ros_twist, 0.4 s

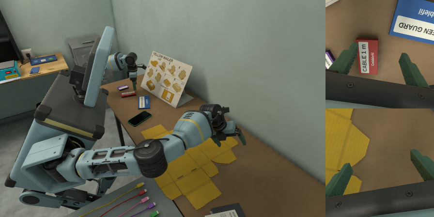R 779 -202 139, 53 -10 -84, 69 -53 50, 105. L 381 516 92, 1 0 -100, -9 -100 0, 75. Base. Camera 386 -755 783, 12 80 -59, 98 -17 -3

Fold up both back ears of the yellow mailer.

right_twist: {linear: {x: -0.042, y: -0.026, z: -0.012}, angular: {x: 0.25, y: 0.28, z: -0.41}}
right_gripper: {position: 0.105}
left_twist: {linear: {x: 0.000, y: 0.000, z: 0.000}, angular: {x: 0.00, y: 0.00, z: 0.00}}
left_gripper: {position: 0.075}
cmd_vel: {linear: {x: 0.000, y: 0.000}, angular: {z: 0.000}}
